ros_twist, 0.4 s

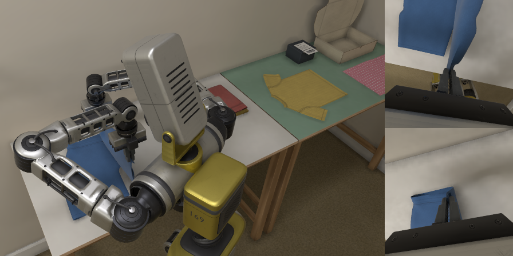R 576 -167 102, 19 -8 -98, -40 -92 0, 5. L 278 -31 184, 0 0 -100, -40 -92 0, 4. Base. Camera -341 577 1100, 39 -63 -67, -83 -56 4

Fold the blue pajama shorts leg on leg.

right_twist: {linear: {x: 0.015, y: 0.035, z: 0.001}, angular: {x: -0.05, y: 0.00, z: -0.01}}
right_gripper: {position: 0.000}
left_twist: {linear: {x: 0.031, y: 0.070, z: -0.003}, angular: {x: -0.09, y: 0.03, z: -0.01}}
left_gripper: {position: 0.000}
cmd_vel: {linear: {x: 0.000, y: 0.000}, angular: {z: 0.000}}
